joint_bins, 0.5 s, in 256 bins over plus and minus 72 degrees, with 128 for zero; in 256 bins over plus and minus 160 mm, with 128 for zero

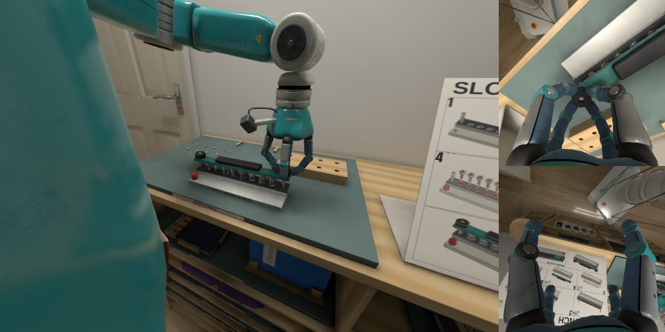R joints 127 60 -104 112 -54 76 155, 383 -168 317, 0 0 -100, 0 100 0, 126, tips 0 -73 123, 72 0 123, 0 72 123, -72 0 123. L joints 65 72 -73 125 -98 78 -166, 369 285 94, 1 0 -100, -61 80 0, 20, tips 0 17 122, 18 0 123, 0 -17 122, -16 0 121. Torso joints 484. Base. Head 55 28. Camera 129 75 266, 51 72 -47, 82 -57 0

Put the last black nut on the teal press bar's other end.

128 128 128 128 128 128 128 255 128 128 128 128 128 128 128 128 128 128 128 128 127 128 130 128 128 129 153 49 128 141 133 145 126 137 128 112 136 115 126 134 128 128 128 128 128 128
